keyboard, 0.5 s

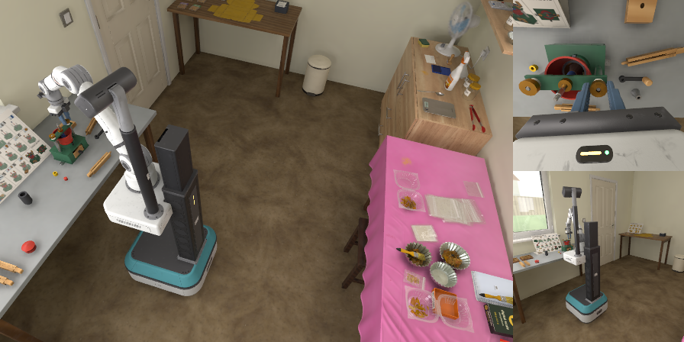R -945 1247 1337, 1 100 0, 18 0 98, 29. Base. Camera 1441, 6 77 64, 100 -7 0

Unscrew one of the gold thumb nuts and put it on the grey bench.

> q55 x29
